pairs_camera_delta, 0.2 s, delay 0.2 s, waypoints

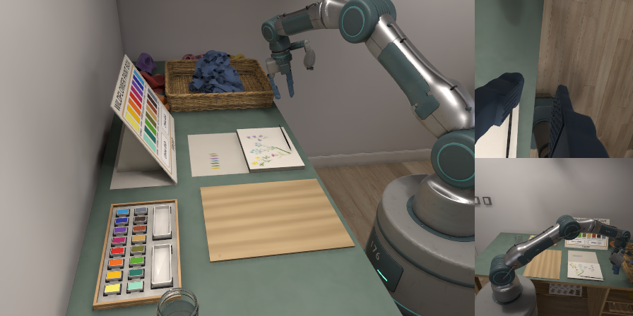R 195 -243 1369, 26 77 58, 97 -22 -14, 34. Base. Camera 671, 4 -83 -55

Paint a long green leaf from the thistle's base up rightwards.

position x=+13 y=-19 z=-11 rotation rx=-0.3 ry=+3.4 rz=+1.9 grip=+1
